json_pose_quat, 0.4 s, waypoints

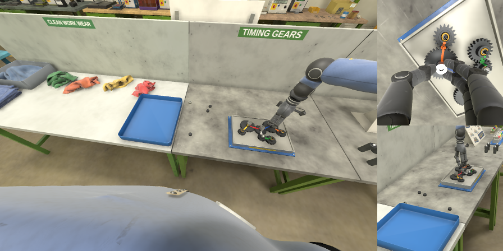R 769 -312 74, 0 0 -100, -92 39 0, 14, tips 0 -19 176, 15 18 178, -15 17 177. Base. Camera 125 19 716, 55 21 -81, 35 -93 -1
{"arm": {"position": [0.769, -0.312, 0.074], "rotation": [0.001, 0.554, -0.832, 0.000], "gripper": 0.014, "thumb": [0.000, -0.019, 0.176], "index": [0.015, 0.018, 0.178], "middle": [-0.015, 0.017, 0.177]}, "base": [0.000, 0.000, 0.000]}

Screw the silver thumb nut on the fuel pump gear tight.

{"arm": {"position": [0.767, -0.315, 0.074], "rotation": [0.000, 0.197, -0.980, 0.000], "gripper": 0.000, "thumb": [0.000, 0.010, 0.161], "index": [0.015, -0.006, 0.168], "middle": [-0.015, -0.005, 0.168]}}
